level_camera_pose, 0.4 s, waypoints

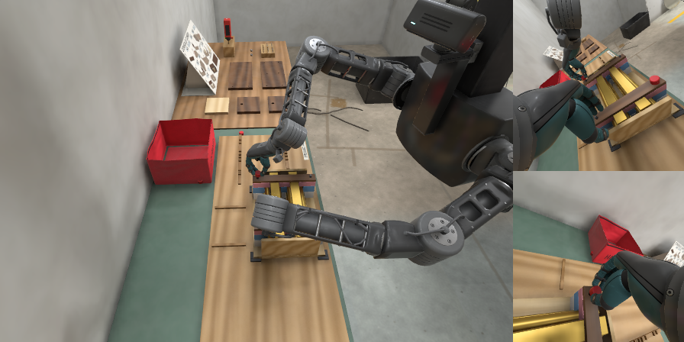R -4 762 763, 0 100 0, -88 0 48, 14, tips 15 33 124, 24 61 125, 6 62 125, -10 43 56. L 32 730 515, 0 100 1, 4 1 -100, 36, tips 15 -21 124, 24 -72 125, 6 -73 126, -10 -41 66. Base. Camera 1698, -1 70 71, 100 1 0
R499691441500600500412500548014t500500500i500500500m500500500r500500500 L508682379500600501504501400036t500500500i500500500m500500500r500500500 B500500500

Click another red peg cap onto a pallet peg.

R499693440499600501412499548000t501516495i499493498m500492497 Lt500501500
